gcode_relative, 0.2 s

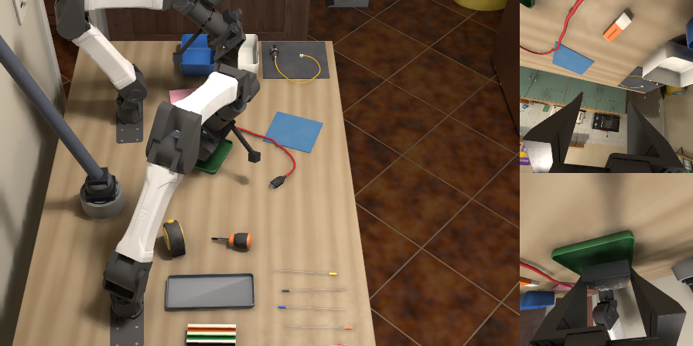R 260 125 895, -51 30 -81, -52 -85 1, 70. L 338 328 1006, 68 0 -74, 0 100 0, 75. Camera 224 -1204 2232, 8 67 -73, 99 -11 2

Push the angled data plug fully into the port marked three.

T1 G91 G1 X-0.8 Y-0.8 Z-2.1 A0.0 B0.1 C0.2 S59.6
